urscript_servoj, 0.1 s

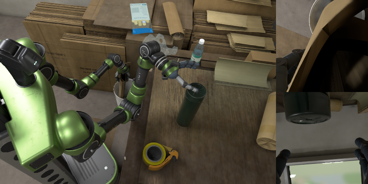R joints -19 52 108 -100 -107 -80, 630 -269 1084, 68 -68 -28, 71 71 0, 123, tips 0 -71 145, 12 70 147, -12 70 147. L joints 16 20 78 27 -76 133, 606 325 481, -11 0 -99, 86 -51 -10, 37, tips 0 29 145, 12 -25 146, -12 -27 146. Torso joints 299. Camera 78 -581 1781, 35 46 -82, 81 -59 2
servoj([-0.3306, 0.9038, 1.8910, -1.7441, -1.8623, -1.3984]) # right
rq_move(5) # right
set_thumb([0.000, -0.071, 0.145]) # right
set_index([0.012, 0.070, 0.147]) # right
set_middle([-0.012, 0.070, 0.147]) # right
servoj([0.2796, 0.3506, 1.3585, 0.4756, -1.3279, 2.3272]) # left
rq_move(180) # left
set_thumb([0.000, 0.029, 0.145]) # left
set_index([0.012, -0.025, 0.146]) # left
set_middle([-0.012, -0.027, 0.146]) # left
set_torso([0.299])

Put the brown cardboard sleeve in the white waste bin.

set_thumb([0.000, -0.071, 0.146]) # right
servoj([0.2953, 0.3784, 1.3080, 0.4889, -1.3013, 2.3857]) # left
rq_move(210) # left
set_thumb([0.000, 0.024, 0.144]) # left
set_index([0.012, -0.024, 0.146]) # left
set_middle([-0.012, -0.024, 0.145]) # left
